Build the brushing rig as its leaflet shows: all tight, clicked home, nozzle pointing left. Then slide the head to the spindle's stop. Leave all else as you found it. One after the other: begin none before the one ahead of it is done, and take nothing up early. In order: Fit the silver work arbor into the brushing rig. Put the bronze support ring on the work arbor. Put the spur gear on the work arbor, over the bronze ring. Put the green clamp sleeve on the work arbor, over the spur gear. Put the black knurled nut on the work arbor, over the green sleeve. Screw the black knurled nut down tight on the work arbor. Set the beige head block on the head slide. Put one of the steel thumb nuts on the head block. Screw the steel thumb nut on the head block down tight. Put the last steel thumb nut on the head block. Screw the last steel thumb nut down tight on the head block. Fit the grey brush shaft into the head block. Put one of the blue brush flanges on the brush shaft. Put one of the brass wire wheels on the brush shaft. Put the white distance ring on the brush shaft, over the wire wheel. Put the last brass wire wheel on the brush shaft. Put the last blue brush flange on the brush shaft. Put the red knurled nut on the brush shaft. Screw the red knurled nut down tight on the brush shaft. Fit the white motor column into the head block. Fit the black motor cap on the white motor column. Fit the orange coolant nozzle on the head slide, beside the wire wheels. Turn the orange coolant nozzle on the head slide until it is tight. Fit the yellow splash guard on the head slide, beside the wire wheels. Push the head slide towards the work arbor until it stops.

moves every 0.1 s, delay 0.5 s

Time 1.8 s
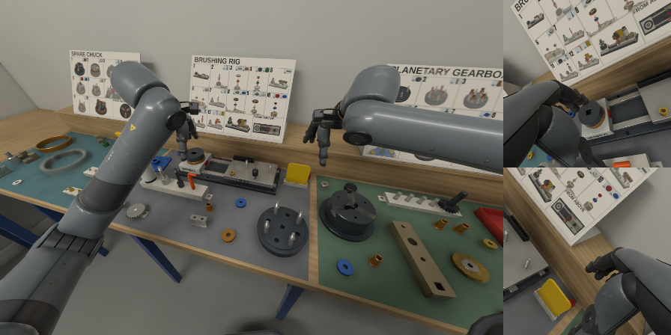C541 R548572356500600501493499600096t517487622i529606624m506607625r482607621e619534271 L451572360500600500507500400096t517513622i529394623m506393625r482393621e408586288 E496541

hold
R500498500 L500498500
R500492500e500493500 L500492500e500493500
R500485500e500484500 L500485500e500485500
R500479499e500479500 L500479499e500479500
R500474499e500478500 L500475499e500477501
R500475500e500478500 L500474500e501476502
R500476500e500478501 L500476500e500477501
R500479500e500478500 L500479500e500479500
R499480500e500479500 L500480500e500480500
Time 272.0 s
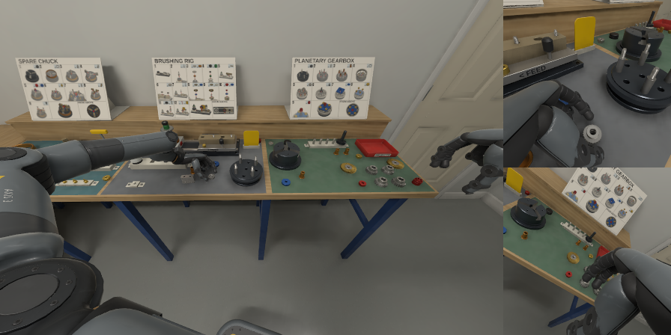C542 R611563317500600500509500600062t517507624i527586625m506586625r487540567e620526203 L453632383552579467460488409024t517482623i526426625m506456575r487460567e395552301 E515542

Lt500497500i500502500
Lt499492500i499507500
L500502500500501500500t500488500i499511500
L500502499t500489500i499512500
L500502500500500501500t500495499i500503499
Lt500489497i500508497m500500497r500500497
L501502500t500483495i499515494
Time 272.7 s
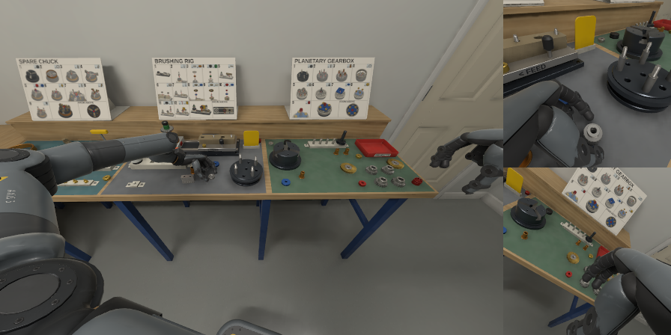C542 R611563317500600500509500600062t517507624i527586625m506586625r487540567e620526203 L453633384553579468460489409022t517480623i526427625m506456575r487460567e396553301 E515542

L501501500500500500500t500481495i499516495m500500497r500500497
Li499516495m500500497r500500497
Lt502481495m500500497r500500497
Lt502481495m500500497r500500497
Lm500500497r500500497
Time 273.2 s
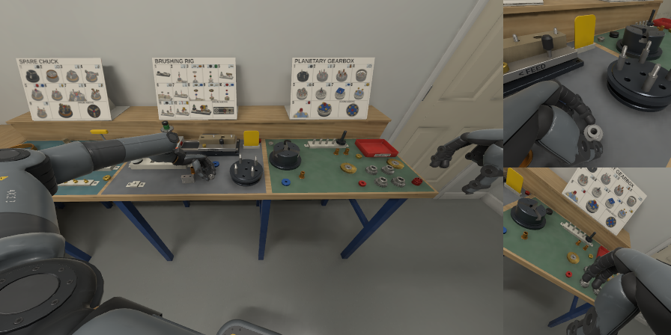C542 R611563317500600500509500600062t517507624i527586625m506586625r487540567e620526203 L453633384552579467460488409012t518475624i525435624m506456573r487460565e396553302 E515542

hold
Lm500500497r500499497
hold
Lm500500497
Lm500499498r500499499
hold
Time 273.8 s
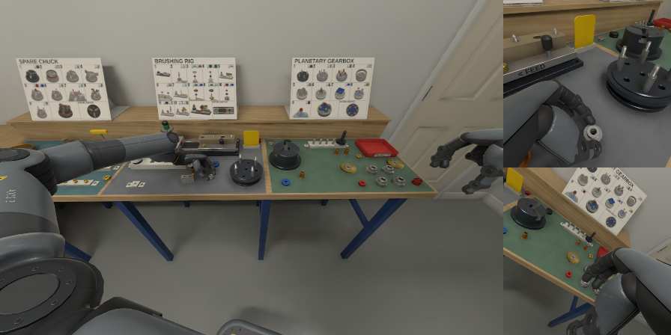C542 R611563317500600500509500600062t517507624i527586625m506586625r487540567e620526203 L453632384552579467460488409011t517474624i525436624m506456569r487460561e396553302 E515542

L500499500
L500497500
L500494501t503485496i499513495r500499499
L500491500t503491498i499508498m500500499
L500490499t503494498i500505498
L500489500t502495499i500504499
L499493500t499499500m500500501r500500501
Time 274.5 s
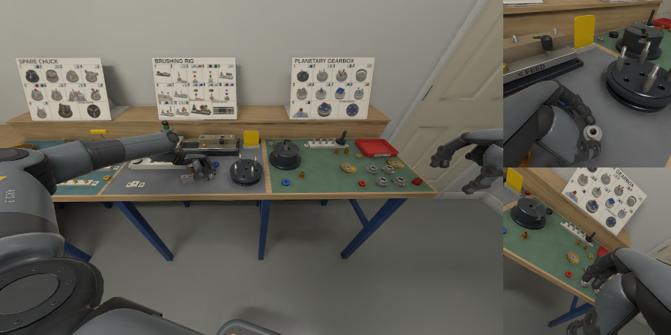C542 R611563317500600500509500600062t517507624i527586625m506586625r487540567e620526203 L453632383552579467460488409011t516473623i525436625m506455564r487458557e396553301 E515542

Lt499499500i500501500m500500502r500501502
Lt498504502i500496502m500501512r500503511
Lt499503501i500497501
Lt500495499i500504499m500500506r500501505
L500499499t500505501i501495501m500500502r500500502
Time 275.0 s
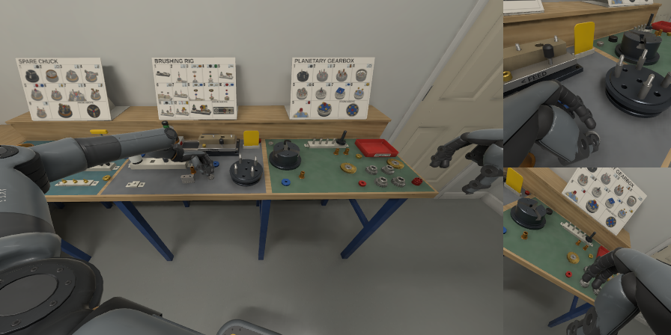C542 R611563317500600500509500600062t517507624i527586625m506586625r487540567e620526203 L453627384552579467460489409000t519466622i525442623m506455563r486457556e395550300 E515542

L498496497503502503500t500511501i501488501m500500501
L496492494506505505500t500516501i502484501
L495490493507506506500i501490500
L495491493506505506500
L497494496504503504500
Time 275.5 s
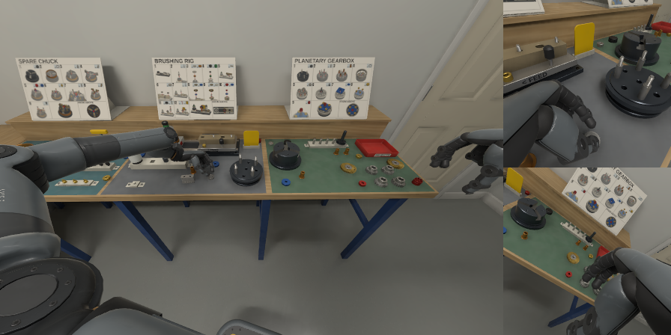C542 R611563317500600500509500600062t517507624i527586625m506586625r487540567e620526203 L453627383552579467460489409000t517465622i525442623m506456574r487460566e395550300 E515542

hold
hold
L500501500
hold
hold
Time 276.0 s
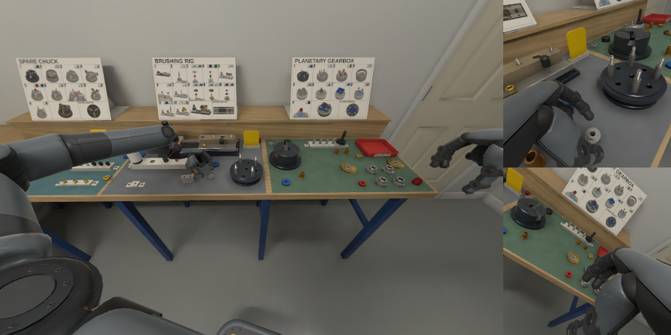C542 R611563317500600500509500600062t517507624i527586625m506586625r487540567e620526203 L450623381542586472454493412023t517481623i526426624m506456575r487460567e392546297 E515542

Lt500501500i500498501
Lt500507501i501491502
Lt500518501i502480501
Lt500526499i503475499
Lt500524498i502480498
Li501488497
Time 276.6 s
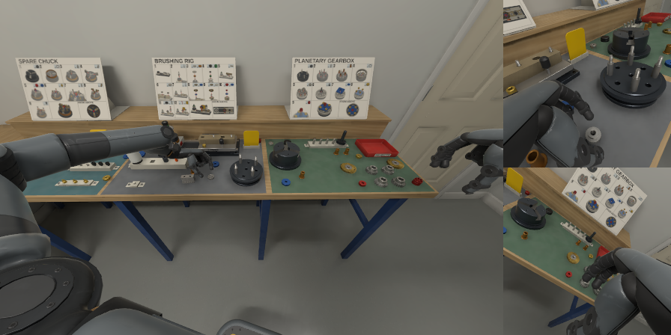C542 R611563317500600500509500600062t517507624i527586625m506586625r487540567e620526203 L450623381541587472453494412024t517482623i526426625m506456575r487460567e392545296 E515542

hold
Li500498499
Lt500501500i500499500
hold
Lt500488502i499511502
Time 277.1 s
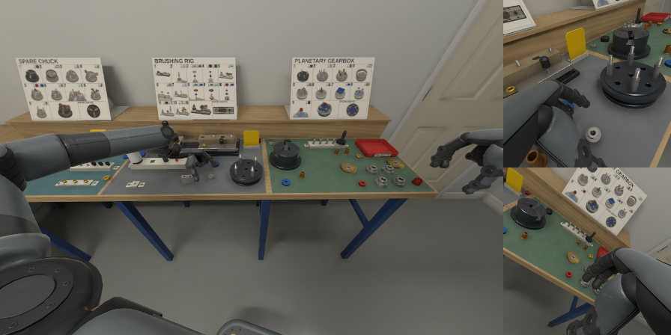C542 R611563317500600500509500600062t517507624i527586625m506586625r487540567e620526203 L450623381541587472453494412062t517506623i529399625m506456575r487460567e392545296 E515542

Lt500488502i498517501
Lt500490501i499513501
Lt500492498i499510493
Lt500490493i499511486
Lt500488486i499511485
